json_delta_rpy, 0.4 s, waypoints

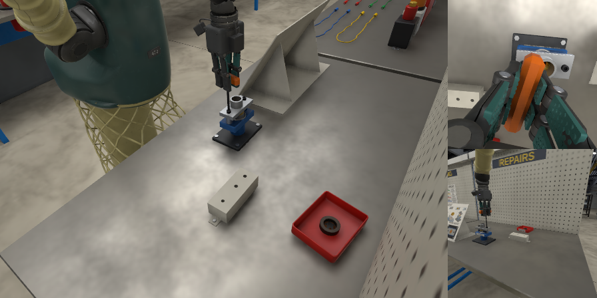R 604 -115 1071, 0 0 -100, 22 98 -1, 16. Base. Camera 1015 -677 1458, -46 58 -67, 82 57 -6

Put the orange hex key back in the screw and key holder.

{"arm": {"position": {"x": 9.6, "y": -16.5, "z": 28.3}, "rotation": {"roll": 0.2, "pitch": 0.0, "yaw": 0.7}, "grip": 0.00}, "base": {"forward": 0.0, "left": 0.1, "turn_left": 0.0}}
